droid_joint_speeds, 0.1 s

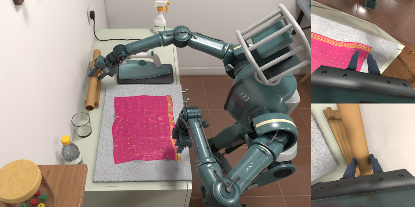R joints 102 24 -119 46 -83 40 -65, 770 -265 86, 70 1 -72, 72 2 70, 39. L joints 93 48 -82 128 90 -96 84, 372 159 71, 15 1 -99, -9 100 0, 26. Torso joints 265. Base. Camera 488 821 1063, -2 -68 -74, -100 2 1

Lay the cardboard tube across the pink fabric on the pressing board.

[0.18, -0.12, 0.19, -0.28, 0.25, 0.52, -0.35, 0.70, 0.00, -0.01, -0.01, -0.02, 0.00, 0.00, -0.01, 0.76, 0.000, 0.000, 0.000, 0.00]
